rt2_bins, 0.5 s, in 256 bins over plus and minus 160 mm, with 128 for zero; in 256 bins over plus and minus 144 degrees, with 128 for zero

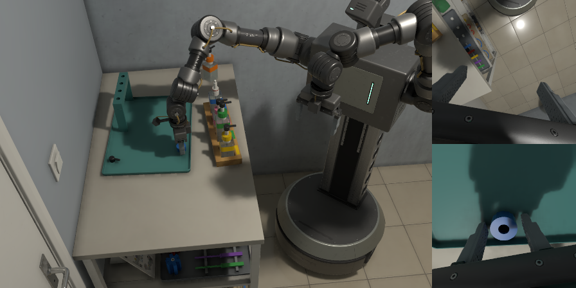R 557 -480 22, 0 0 -100, -67 -74 0, 53. L 457 23 333, 0 0 -100, 0 100 0, 110. Base. Camera 1453 423 1289, -55 -44 -71, -60 80 -4

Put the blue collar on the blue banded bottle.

0 128 128 128 128 128 128 179 128 128 128 128 128 128 0 128 128 128
